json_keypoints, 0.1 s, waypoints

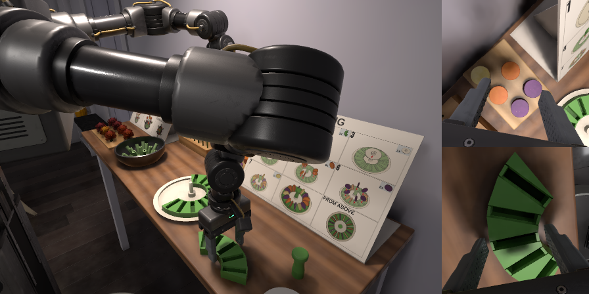R 395 -279 24, 0 0 -100, -98 -22 0, 69. L 638 81 221, 24 -24 -94, -71 -71 0, 59. Base. Camera 206 -695 497, 37 83 -43, 91 -42 -4
{"right": {"points": [394.8, -279.3, 144.3, 438.4, -269.4, 24.3, 351.2, -289.1, 24.2]}, "left": {"points": [608.8, 110.2, 333.4, 610.0, 53.0, 220.6, 666.3, 109.1, 220.8]}, "base": [0.0, 0.0, 0.000]}

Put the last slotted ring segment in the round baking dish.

{"right": {"points": [394.7, -279.8, 141.6, 438.7, -268.9, 21.8, 351.6, -289.3, 21.4]}, "left": {"points": [607.9, 109.8, 333.8, 609.3, 52.6, 221.1, 664.9, 109.4, 221.0]}}
